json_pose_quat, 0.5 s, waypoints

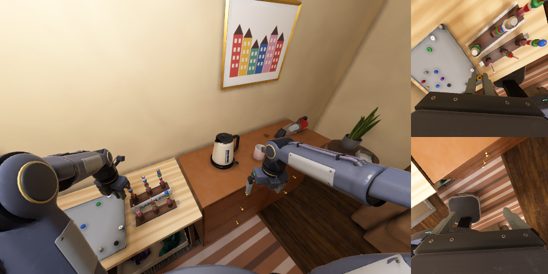R 364 -253 1063, 0 -1 -100, 0 -100 1, 110. L 407 347 1002, 0 1 -100, -23 -97 -1, 13. Base. Camera 59 -5 1567, 80 -4 -60, -5 -100 0
{"right": {"position": [0.364, -0.253, 1.063], "rotation": [0.003, 1.000, -0.001, 0.002], "gripper": 0.110}, "left": {"position": [0.407, 0.347, 1.002], "rotation": [0.004, -0.993, 0.118, -0.002], "gripper": 0.013}, "base": [0.000, 0.000, 0.000]}

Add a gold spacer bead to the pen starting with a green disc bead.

{"right": {"position": [0.364, -0.254, 1.063], "rotation": [0.002, 1.000, -0.001, 0.002]}, "left": {"position": [0.421, 0.249, 0.995], "rotation": [0.003, -0.998, -0.069, 0.003], "gripper": 0.000}}
